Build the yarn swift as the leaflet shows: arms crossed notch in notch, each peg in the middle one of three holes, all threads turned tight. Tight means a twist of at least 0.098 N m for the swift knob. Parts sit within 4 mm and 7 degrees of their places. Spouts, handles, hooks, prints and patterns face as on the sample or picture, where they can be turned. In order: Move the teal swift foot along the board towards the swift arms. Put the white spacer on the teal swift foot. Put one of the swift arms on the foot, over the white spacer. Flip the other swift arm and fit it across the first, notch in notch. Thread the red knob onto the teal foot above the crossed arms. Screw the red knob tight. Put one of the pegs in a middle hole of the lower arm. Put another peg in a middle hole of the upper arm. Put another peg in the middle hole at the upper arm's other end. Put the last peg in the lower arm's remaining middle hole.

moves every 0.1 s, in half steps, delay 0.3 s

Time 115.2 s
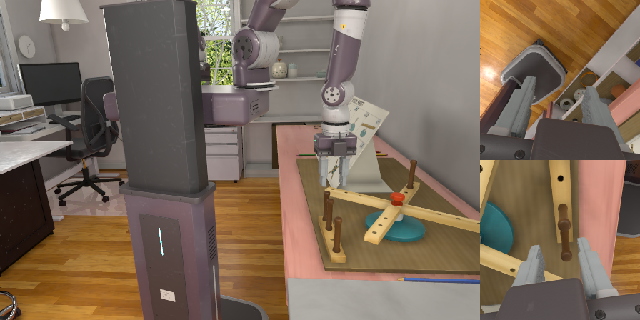C519 R557584443501600500400501498041e556456445 L453545605500600500594500534056e438437561

Re439506554
hold
hold
R498508497
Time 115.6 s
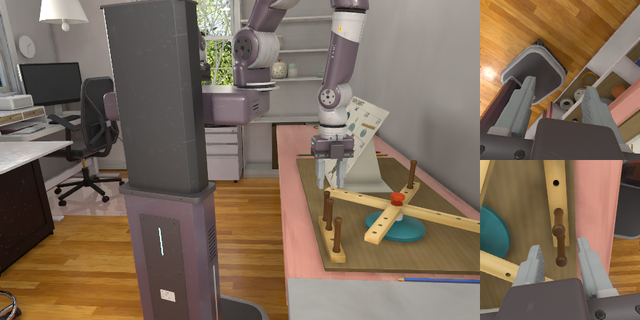C519 R556585443501600499400501498041e556457443 L453545605500600500594500534056e438437561

R497520492
R500534488
R500544488
R497546492
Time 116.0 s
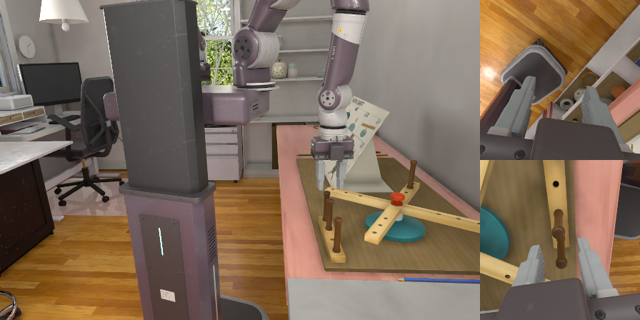C519 R556587442501600499400501498041e556458443 L453545605500600500594500534056e438437561

R498540497
R499528498
R498518501
hold
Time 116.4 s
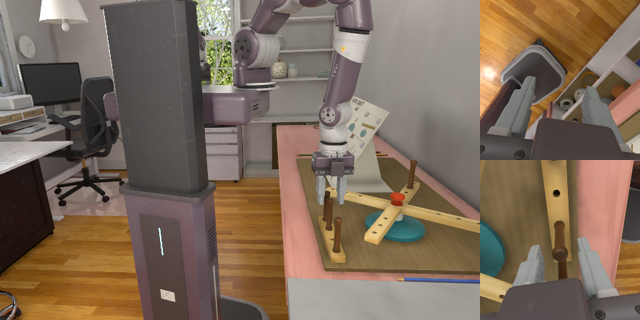C519 R556596440500600500400500498041e558468438 L453545605500600500594500534056e438437561

R498500501
hold
hold
R497498499500500500472
